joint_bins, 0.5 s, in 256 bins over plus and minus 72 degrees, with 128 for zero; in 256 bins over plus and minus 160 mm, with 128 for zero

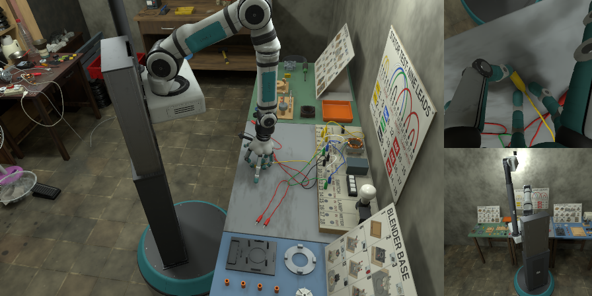R joints 23 56 123 -14 8 0, 360 -133 17, -13 2 -99, 98 -15 -13, 36, tips 0 -26 146, 113 -37 129, 15 21 146, -15 21 146, -109 -35 133. Torso joints 840. Base. Camera -13 -1097 1017, 17 74 -66, 96 -28 -7

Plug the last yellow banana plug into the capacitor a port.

128 129 128 127 128 129 40 128 133 126 125 129 131 125 124 127 131 124 127 129 128 130 128 128 128 128
